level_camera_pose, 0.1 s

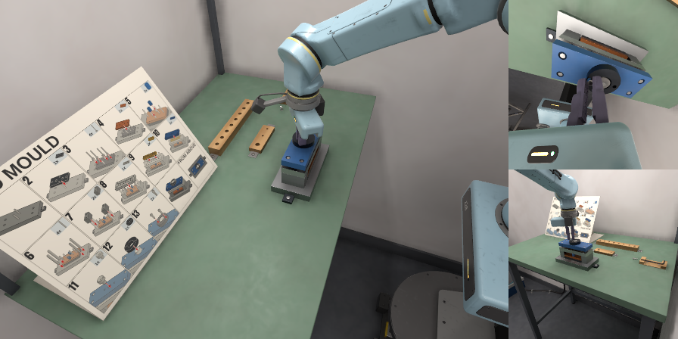R 77 446 536, 0 100 0, -17 0 99, 8. Camera 570, -5 71 70, 100 6 0
R519612384500600500483500599008

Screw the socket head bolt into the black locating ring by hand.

R520612384500600500532500595007
